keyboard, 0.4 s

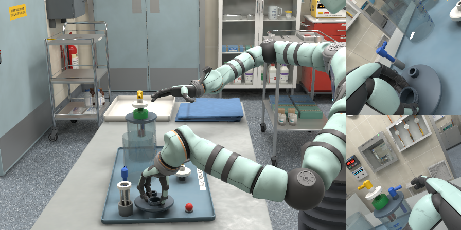R -16 440 1533, -34 24 -91, -94 0 35, 81, tips 13 -31 89, 18 110 90, 3 110 91. L -58 575 1090, 0 100 0, 80 0 -61, 29, tips 13 -17 104, 18 -58 105, 3 -59 105. Base. Camera 620, -1 30 95, 100 2 0

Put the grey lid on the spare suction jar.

L> d12 r82 w13 e1 x15
